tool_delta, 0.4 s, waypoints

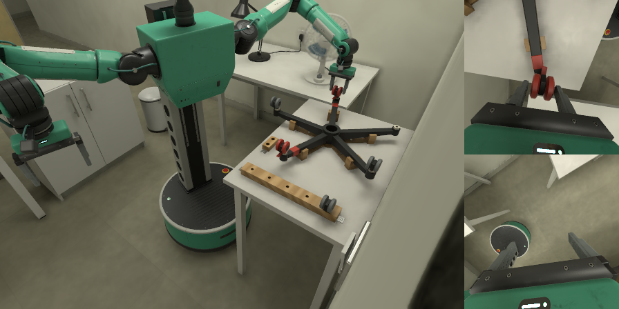R -441 475 499, 0 100 0, -83 0 -56, 110. L 502 696 1263, -1 100 -1, -79 0 61, 56. Base. Camera 820, -2 66 75, 100 4 0

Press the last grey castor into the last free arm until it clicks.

R500500500500500500500 L526491447499500500500 B500500500
